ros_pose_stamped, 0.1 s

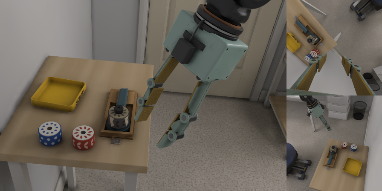R 754 113 154, 35 10 -93, -63 76 -16, 71. Camera 786 623 609, 0 -80 -60, -100 -5 7
pose: {position: {x: 0.7540, y: 0.1127, z: 0.1539}, orientation: {x: -0.349, y: 0.918, z: -0.018, w: 0.186}}
gripper: {position: 0.0705}

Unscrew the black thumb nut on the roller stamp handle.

pose: {position: {x: 0.7905, y: 0.0662, z: 0.1559}, orientation: {x: -0.295, y: 0.947, z: -0.035, w: 0.120}}
